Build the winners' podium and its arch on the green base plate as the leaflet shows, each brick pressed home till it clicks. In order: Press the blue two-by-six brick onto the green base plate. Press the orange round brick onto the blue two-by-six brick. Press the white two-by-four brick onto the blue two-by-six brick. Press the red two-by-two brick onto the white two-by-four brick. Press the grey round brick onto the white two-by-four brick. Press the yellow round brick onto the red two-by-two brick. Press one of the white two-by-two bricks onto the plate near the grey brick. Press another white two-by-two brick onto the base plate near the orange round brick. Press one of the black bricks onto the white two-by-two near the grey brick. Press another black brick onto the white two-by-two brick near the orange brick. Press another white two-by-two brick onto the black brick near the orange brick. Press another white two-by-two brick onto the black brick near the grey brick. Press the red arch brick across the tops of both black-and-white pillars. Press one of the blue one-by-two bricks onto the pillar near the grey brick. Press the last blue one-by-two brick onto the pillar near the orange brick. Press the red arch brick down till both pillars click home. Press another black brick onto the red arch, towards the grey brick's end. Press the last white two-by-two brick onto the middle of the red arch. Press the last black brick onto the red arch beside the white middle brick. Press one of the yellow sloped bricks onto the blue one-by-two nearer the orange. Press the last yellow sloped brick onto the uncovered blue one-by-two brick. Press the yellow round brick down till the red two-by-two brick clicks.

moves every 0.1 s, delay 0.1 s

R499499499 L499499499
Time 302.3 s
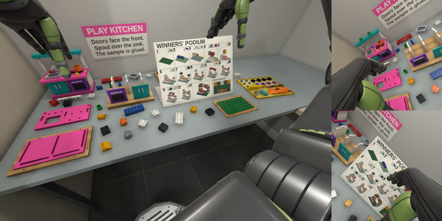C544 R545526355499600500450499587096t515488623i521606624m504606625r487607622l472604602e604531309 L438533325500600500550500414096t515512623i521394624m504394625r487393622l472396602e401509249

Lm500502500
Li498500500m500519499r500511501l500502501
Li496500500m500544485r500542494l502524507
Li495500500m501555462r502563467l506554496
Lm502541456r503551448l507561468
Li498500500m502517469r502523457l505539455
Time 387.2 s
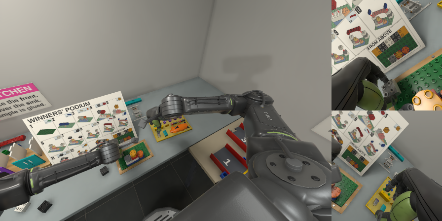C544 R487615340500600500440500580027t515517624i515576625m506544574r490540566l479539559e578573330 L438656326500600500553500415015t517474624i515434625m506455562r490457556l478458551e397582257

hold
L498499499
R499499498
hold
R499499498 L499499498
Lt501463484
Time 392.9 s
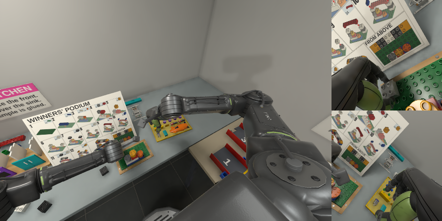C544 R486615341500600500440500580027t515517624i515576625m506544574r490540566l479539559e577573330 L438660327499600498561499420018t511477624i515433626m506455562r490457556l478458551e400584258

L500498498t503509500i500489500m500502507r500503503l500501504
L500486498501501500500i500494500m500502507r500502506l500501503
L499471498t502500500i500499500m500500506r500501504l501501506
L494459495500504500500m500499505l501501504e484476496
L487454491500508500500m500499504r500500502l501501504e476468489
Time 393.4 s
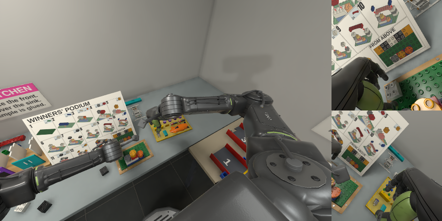C544 R486615340500600500440500580027t515517624i515576625m506544574r490540566l479539559e578573330 L438654326499600499560500420030t514485624i515423625m506457570r490460561l478460555e398582258

L475460483500509500500t501498500r500500502l500500502
R497500497 L465470476500509500500r500500502
R487504492500499500500 L459483472500510500500m500500501r500500502l500500501
R476508486e474508508 L455492471500510499500r500500502e471485451
R465513481500499500500 L454498470500509499500r500500502e475485448
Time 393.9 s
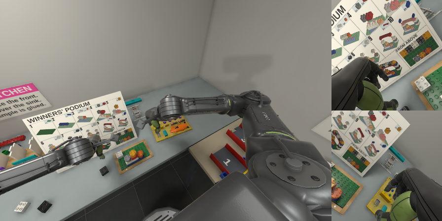C544 R484616339500600500440500580027t515517624i515576625m506544574r490540566l479539559e575574331 L423636317499600500546501411027t515482624i515424625m506456574r490460564l478461559e381569242

R458516477 L454498471500509499500
R456518475500499500500 L454499470500509500500
R455517475501498500500 L454499470500509500500
R456518475e448515496 L456500470500509500500e494487453
R456518475500499500500e449513493 L455499471500509500500
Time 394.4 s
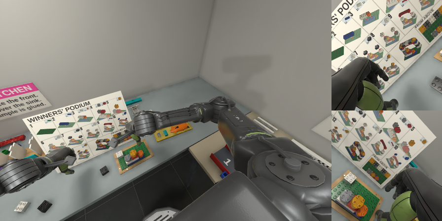C544 R462625328500600500438500579027t515517624i515576625m506544574r490540566l479539559e551584334 L398636301499600500530500404027t515482624i515424625m506456574r490460566l479461560e372562213

R456517476500499500500e451513489 L455498471500510500500
R456518476500498501500e453513485 L456499471500510500500
R457518476e455512482 L456498472500509500500
R459520477500499501500e458511480 L457499472500509500500
R462524479 L457502472500510500500
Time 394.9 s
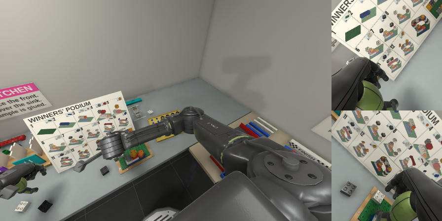C544 R438636315500600500436500577027t515517624i515576625m506544574r490540566l479539559e524591327 L373636285500600500513500401027t515482624i515424625m506456574r490460566l479461560e373556192

R467526482501499501500 L459507472500510500500
R481526489 L465518477500510500500
R494524496500499501500 L473527482500509500500
R501514500 L487528491501507500500
R502504500 L497524497
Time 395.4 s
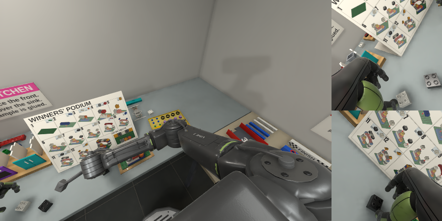C544 R423650307500600500435500576027t515517624i515576625m506544574r490540566l479539559e512597318 L352644272501600500496500400027t515482624i515424625m506456574r490460566l479461560e374559188

R502499500 L502513499
R502499500500500500500 L502503499
hold
hold
hold
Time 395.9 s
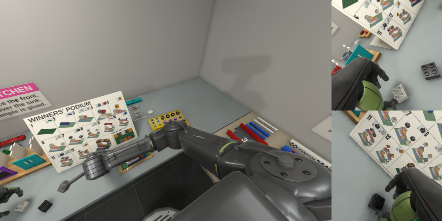C544 R423651307500600500435500576027t515517624i515576625m506544574r490540566l479539559e512598317 L350651271501600501493501400027t515482624i515424625m506456574r490460566l479461560e374562190

hold
L503498501
R502498501 L504498501
hold
L502498500
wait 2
R501512500t500501500 L502507497
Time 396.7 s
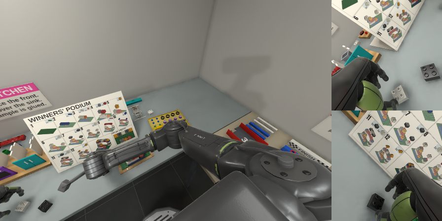C544 R423651308500600500435500576027t515517624i515576625m506544574r490540566l479539559e512598317 L351651271500600500493500400027t515482624i515424625m506456574r490460566l479461560e374562190

R501523501500501500500t500508499i501493499m500500499r500500499l500501499e498506494 L502515495499500501500
R501521501t500504500i500496500m500499500r500500501l500501500 L502517497t500494500i500506499m500500499r500500499l500500499
R500511501t500503501i500497501m500500501r500500501 L501515499t500496501i500505500m500501500r499500500l501500500
R501504500t500502501i500498501m500500501r500500501l500500501 L501512500t500496500i500504500m500500501r500500501
Rt500503500i500496500 L502508500t500497500i500503500m500500501r500500501
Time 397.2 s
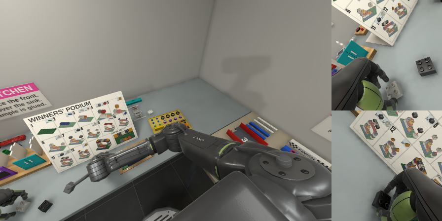C544 R423659308500600500436500577021t515522624i515572625m506543574r490540566l479539559e512600315 L351658270500600499493499400021t515478624i515428625m506457574r490460565l479461559e374565192

Rt500505500i500494500 L502503499t500496500i500504500
R502497499t500505500i500494500 L501500499i500504500
R501486499t500503499i500496499 Lt500496500i500504500
R501472500t501518495i502482494m500500498r500500497l500500498 L502496500t500492498i501508498m500500499r500500499l500500499
R504459502500501500500t503532488i505469487m500500497 L502485500t502477493i503522493m500500497r500500497l500500498
